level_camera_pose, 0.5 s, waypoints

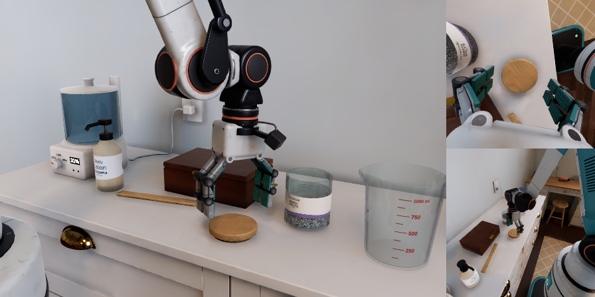R 21 296 670, -5 100 -3, -86 -6 -50, 110. Camera 353, 0 27 96, 100 0 0
R505574417495600497414494450110

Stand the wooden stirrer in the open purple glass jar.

R491564432489599508431498427064
